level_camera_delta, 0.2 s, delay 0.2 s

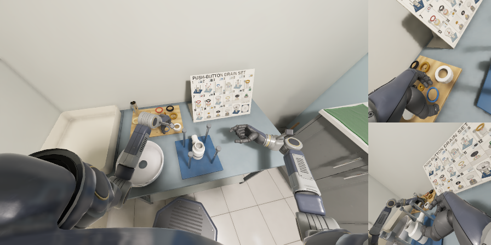R 246 513 322, -97 14 -21, -21 0 98, 28, tips 15 17 124, 15 76 125, 7 44 74, -10 40 66, -22 39 59. L -113 631 453, 0 100 0, -30 0 -95, 50, tips 15 -14 125, 24 -79 126, 7 -80 125, -10 -40 66, -21 -39 60. Base. Head 13 52. Camera 664, 0 79 62, 100 0 0

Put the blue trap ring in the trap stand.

R500500500500500500499t500500501i500500500m500500500r500500500l500500500 L499505500500500500495t500496500i500504500m500504500r500500499l500500500 B500500500
